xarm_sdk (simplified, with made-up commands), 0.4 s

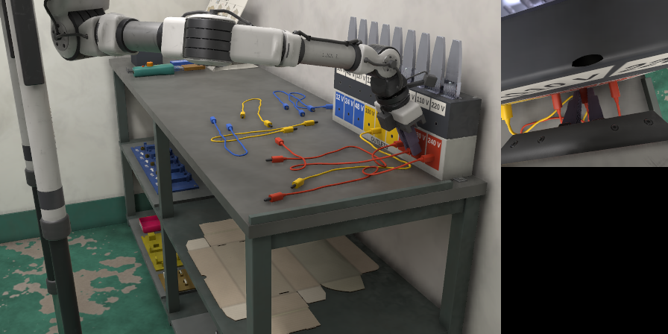R 870 -357 49, 45 -3 -89, -8 -100 0, 13. Base. Camera 21 -1338 489, 39 85 -36, 91 -42 -1
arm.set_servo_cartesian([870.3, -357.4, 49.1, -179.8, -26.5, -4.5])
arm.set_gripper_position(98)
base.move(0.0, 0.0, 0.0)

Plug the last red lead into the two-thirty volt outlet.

arm.set_servo_cartesian([869.3, -356.9, 50.1, -179.6, -26.7, -4.6])
arm.set_gripper_position(214)
base.move(-0.2, 0.0, 0.0)
